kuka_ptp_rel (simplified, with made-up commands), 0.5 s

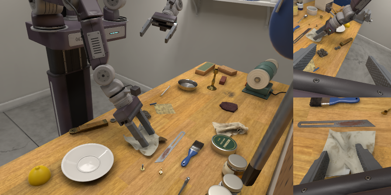R joints 7 74 84 128 21 28, 616 -182 918, 58 22 -79, 35 -94 0, 60. L joints 32 35 124 64 72 26, 382 123 1180, 21 -87 -44, -96 -27 8, 110. Torso joints 835. Camera 949 -640 1395, -53 69 -49, 77 63 6

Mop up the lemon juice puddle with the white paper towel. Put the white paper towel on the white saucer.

R: PTP_REL {A1 -5.10, A2 -0.70, A3 2.28, A4 11.04, A5 -0.19, A6 -6.70}
L: PTP_REL {A1 0.04, A2 -0.10, A3 0.17, A4 -0.01, A5 -0.02, A6 -0.11}
